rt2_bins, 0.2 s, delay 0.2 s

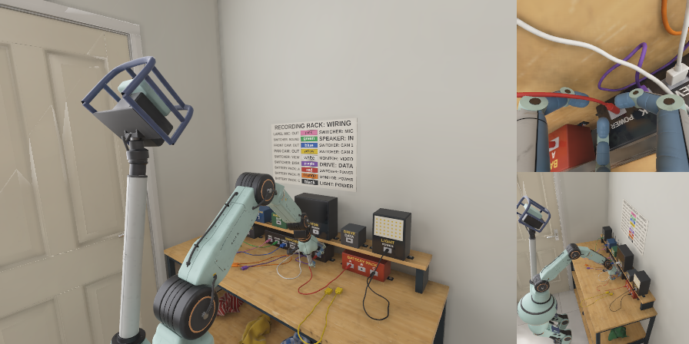R 666 68 31, 50 0 -86, 78 43 45, 37, tips 0 -29 133, 23 13 133, -21 13 133. Base. Camera -325 -543 628, 72 68 -15, 68 -73 -5

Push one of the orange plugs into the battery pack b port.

0 123 133 141 128 128 128 193 128 128 128 128 128 128 128 128 128 128 128 128
